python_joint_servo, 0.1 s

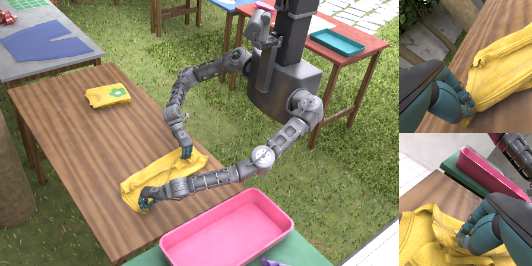R joints 45 44 -59 104 91 -57 -46, 463 -63 50, 0 18 -98, 3 98 18, 0, tips 16 42 123, 22 52 126, 3 48 126, -13 47 122. L joints 67 15 -69 37 99 -38 -53, 766 103 32, 22 -12 -97, -59 77 -23, 0, tips 14 -38 124, 22 -50 126, 6 -47 124, -13 -47 122. Torso joints 293. Base. Camera 1225 1095 1335, -45 -63 -63, -84 54 6
right.servo_j([0.783, 0.767, -1.038, 1.814, 1.595, -1.003, -0.811])
right.gripper.move(0.000)
right.move_thumb(0.016, 0.042, 0.123)
right.move_index(0.022, 0.052, 0.126)
right.move_middle(0.003, 0.048, 0.126)
right.move_ring(-0.013, 0.047, 0.122)
left.servo_j([1.165, 0.261, -1.204, 0.638, 1.729, -0.670, -0.929])
left.gripper.move(0.000)
left.move_thumb(0.014, -0.038, 0.124)
left.move_index(0.022, -0.050, 0.126)
left.move_middle(0.006, -0.047, 0.124)
left.move_ring(-0.013, -0.047, 0.122)
torso.move(0.293)
base.move(0.000, 0.000, 0.000)

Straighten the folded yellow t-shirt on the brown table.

right.move_thumb(0.021, 0.080, 0.100)
right.move_index(0.018, 0.025, 0.112)
right.move_middle(0.006, 0.035, 0.118)
right.move_ring(-0.013, 0.046, 0.122)
left.servo_j([1.167, 0.263, -1.206, 0.644, 1.726, -0.671, -0.921])
left.move_thumb(0.021, -0.080, 0.099)
left.move_index(0.017, -0.023, 0.110)
left.move_middle(0.005, -0.036, 0.118)
